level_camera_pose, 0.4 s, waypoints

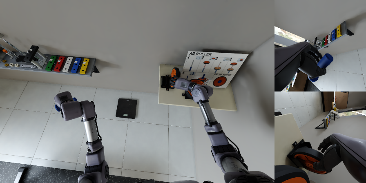R 299 736 371, 7 71 71, -100 0 10, 44, tips 15 17 124, 23 76 126, 5 76 125, -13 77 122, -34 77 109. L -414 632 182, -44 89 -6, 48 18 -86, 26, tips 15 -26 125, 22 -67 125, 5 -67 125, -12 -43 56, -28 -40 51. Base. Camera 879, 0 93 37, 100 0 0
R575684343507571571400500510044t500500500i500500500m500500500r500500500l500500500 L396658296456589494548518414026t500500500i500500500m500500500r500500500l500500500 B500500500

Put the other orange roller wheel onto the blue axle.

R575685343507571570400500510043i500499500m500499500r500498500l500498500 L397658295456589494548518414011t502480495i500509498m500509497r500501500
